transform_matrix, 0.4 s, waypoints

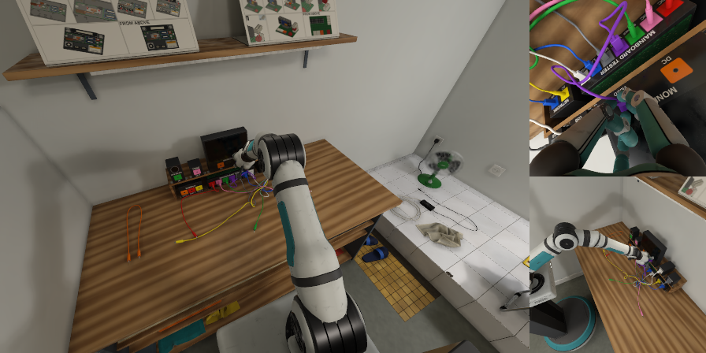R 866 -81 156, 66 4 -75, 75 -1 66, 37, tips 0 28 100, 11 -3 148, 13 18 148, -5 30 142, -9 -2 148. Base. Camera 19 152 866, 67 -30 -68, -41 -91 0
matrix: -0.025 0.751 0.659 0.866 0.999 -0.006 0.044 -0.081 0.037 0.660 -0.750 0.156; gripper: 0.037; thumb: 0.000 0.028 0.100; index: 0.011 -0.003 0.148; middle: 0.013 0.018 0.148; ring: -0.005 0.030 0.142; little: -0.009 -0.002 0.148
base: 0.000 0.000 0.000

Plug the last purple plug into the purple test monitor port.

matrix: -0.026 0.750 0.661 0.864 0.999 -0.005 0.045 -0.080 0.037 0.661 -0.749 0.156; index: -0.003 0.000 0.140; little: 0.006 0.001 0.139
